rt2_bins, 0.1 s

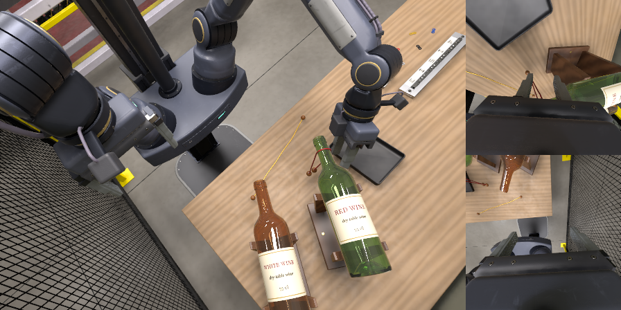R 401 -195 383, 0 0 -100, 0 -100 0, 110. L 581 139 137, 15 -39 -91, 79 -50 35, 42. Camera 676 -141 735, -44 16 -89, 66 73 -20

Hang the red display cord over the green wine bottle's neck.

0 128 128 128 128 128 128 0 127 133 136 128 128 128 149
